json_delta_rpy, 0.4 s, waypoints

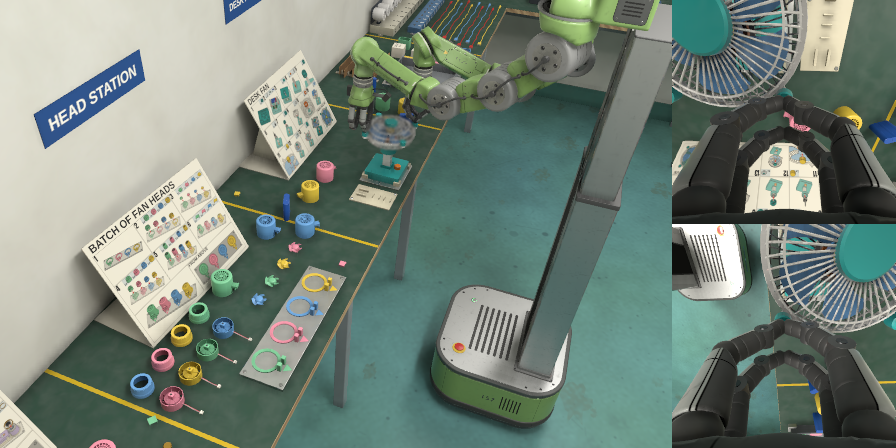R 464 -142 198, 0 0 -100, 100 -1 0, 0, tips 19 -4 145, 18 6 145, -18 5 145, -18 -5 145. L 610 1 199, 0 0 -100, 0 100 0, 0, tips 18 4 145, 18 -6 145, -18 -5 145, -18 6 145. Base. Camera 70 1599 1197, 27 -72 -64, -93 -38 3

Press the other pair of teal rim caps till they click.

{"right": {"position": {"x": -0.4, "y": 0.2, "z": -6.9}, "rotation": {"roll": -0.1, "pitch": 0.1, "yaw": 0.0}, "thumb": {"thumb_x": -0.1, "thumb_y": 20.1, "thumb_z": -11.5}, "index": {"index_x": 0.0, "index_y": -29.6, "index_z": -18.5}, "middle": {"middle_x": 0.0, "middle_y": -28.1, "middle_z": -17.5}, "ring": {"ring_x": 0.0, "ring_y": 27.6, "ring_z": -17.5}}, "left": {"position": {"x": -0.8, "y": -0.1, "z": -7.1}, "thumb": {"thumb_x": 0.0, "thumb_y": -20.7, "thumb_z": -11.4}, "index": {"index_x": 0.0, "index_y": 28.7, "index_z": -17.7}, "middle": {"middle_x": 0.0, "middle_y": 29.4, "middle_z": -18.6}, "ring": {"ring_x": 0.0, "ring_y": -30.2, "ring_z": -18.4}}, "base": {"forward": -0.1, "left": 0.0, "turn_left": 0.0}}
